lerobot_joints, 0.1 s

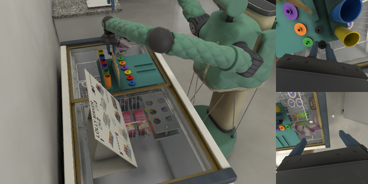R joints -11 118 24 104 119 -94 23, 632 -555 273, 0 0 -100, 0 -100 0, 110. L joints 114 -1 -108 84 -64 75 -48, 711 -282 67, 0 0 -100, 80 -60 0, 26. Torso joints 474. Base. Camera 967 1026 906, -24 -70 -67, -95 32 0
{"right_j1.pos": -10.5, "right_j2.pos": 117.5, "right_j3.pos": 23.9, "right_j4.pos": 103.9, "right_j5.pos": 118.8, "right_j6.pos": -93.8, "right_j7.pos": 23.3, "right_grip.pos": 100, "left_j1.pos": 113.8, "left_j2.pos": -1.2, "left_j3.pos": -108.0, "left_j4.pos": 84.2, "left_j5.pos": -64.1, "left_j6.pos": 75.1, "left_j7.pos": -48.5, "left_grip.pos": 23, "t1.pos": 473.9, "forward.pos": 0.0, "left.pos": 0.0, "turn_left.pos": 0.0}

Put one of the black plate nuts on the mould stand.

{"right_j1.pos": -10.6, "right_j2.pos": 117.5, "right_j3.pos": 23.9, "right_j4.pos": 103.9, "right_j5.pos": 118.8, "right_j6.pos": -93.8, "right_j7.pos": 23.3, "right_grip.pos": 100, "left_j1.pos": 117.1, "left_j2.pos": 0.4, "left_j3.pos": -106.6, "left_j4.pos": 84.6, "left_j5.pos": -61.2, "left_j6.pos": 77.6, "left_j7.pos": -42.4, "left_grip.pos": 0, "t1.pos": 474.3, "forward.pos": 0.0, "left.pos": 0.0, "turn_left.pos": 0.0}
